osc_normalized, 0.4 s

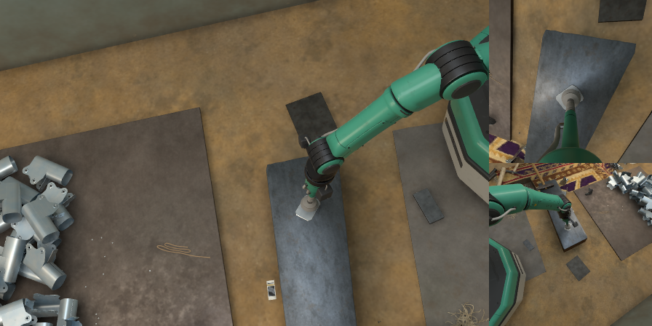R 669 85 102, 18 2 -98, -95 -27 -18, 40. Camera 714 606 1598, 6 -41 -91, -98 16 -14

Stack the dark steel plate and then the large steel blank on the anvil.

[-0.064, -0.357, 0.248, 0.030, -0.314, -0.139, -1.00]
